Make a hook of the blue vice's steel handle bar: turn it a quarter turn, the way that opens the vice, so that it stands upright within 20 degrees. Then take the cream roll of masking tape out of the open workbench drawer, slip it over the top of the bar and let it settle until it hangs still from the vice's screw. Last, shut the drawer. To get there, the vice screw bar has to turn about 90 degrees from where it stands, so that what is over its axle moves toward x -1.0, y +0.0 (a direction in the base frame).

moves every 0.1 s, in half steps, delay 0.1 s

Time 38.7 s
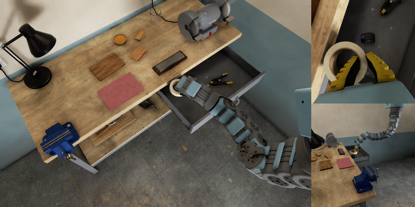C562 R541772412517590541593500463012e575718351

hold
R475478492508492502500
R449456482516486502500
R430448473520482503500
R422442473522480503500
R419442470522478501500
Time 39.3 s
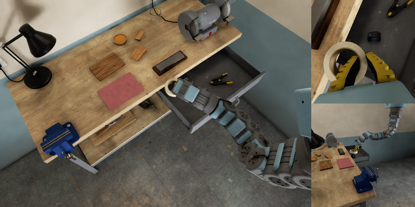C562 R531764409511585552596504472012e573716348

R418444466522478501500
R417448462520478501500
R415454461518478500500
R411458458515478499500
R412462456513478499500e447496473
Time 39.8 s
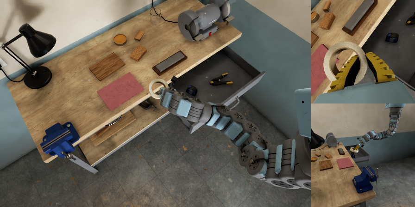C562 R508749399498573568599509494012e564713341

R410466456511478498500e440508465
R410470454507480496500e433504463
R409472452506482493500
R409472452504482493500
R412472448500482492500
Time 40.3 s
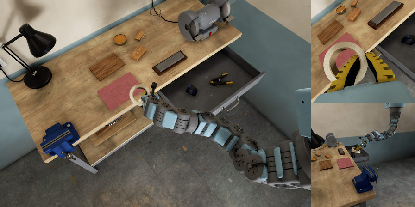C562 R483740387487568573599504514012e546712332

R413472449498482489500
R412472448496484489500
R412472444497484487500
R420472446497486487500
R430474448496488489500
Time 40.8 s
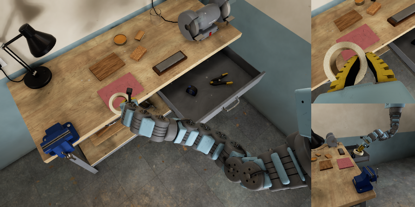C562 R458733373483571568595494530012e523703319

R444478458496490491500
R460484470497492493500
R480490487
R495496497500498500500
hold
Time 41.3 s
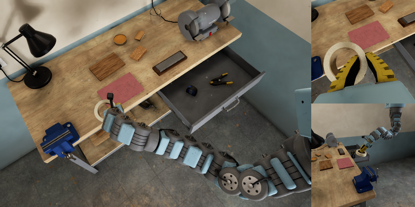C562 R445728363483574565591487538012e509695306

hold
B500499501
B502494508
B505485521
B508474536
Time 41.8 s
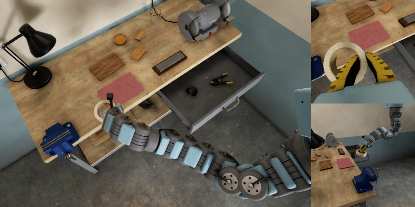C562 R444729362482574565591487540012e508696306

B511464549
B512456559
B512450566
B510447570
B506446571
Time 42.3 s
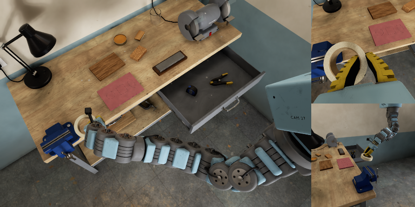C562 R420729342470574560582487556012e494695300

B503449568
B501454561
B499462551
B498471539
B498481526
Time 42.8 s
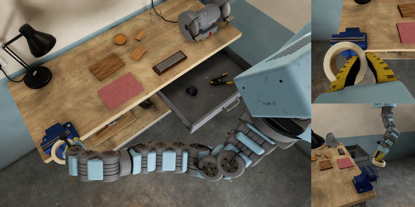C562 R400728316457574551565487575012e483695292

B499492511
hold
hold
hold
hold
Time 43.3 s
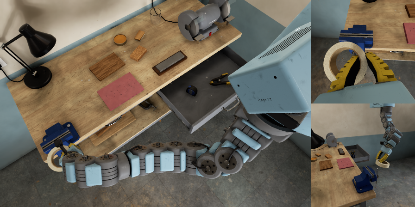C562 R398729310454574549562487578012e481695291

R500500500
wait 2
R496518516505502503500
R493538529512504509500
R496548524517502514500
R497548514522500520500
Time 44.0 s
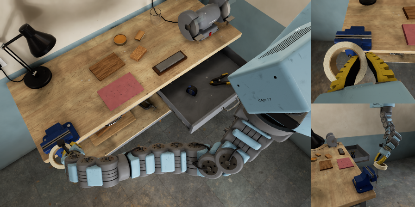C562 R397734314453569554564485575012e482699290

R498548508526500521500
R499542504528500521500
R500534502526500521500
R499528504526498521500
R497522505528498521500
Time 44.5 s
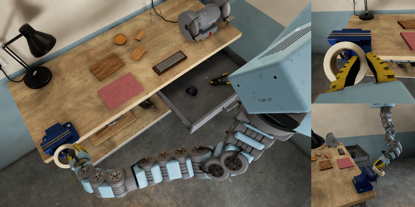C562 R396745317442545568568479571013e489713284

R499522506528500521500
R499522504526500521500
R499518506524500518521
R500512502514498510500
R502504500
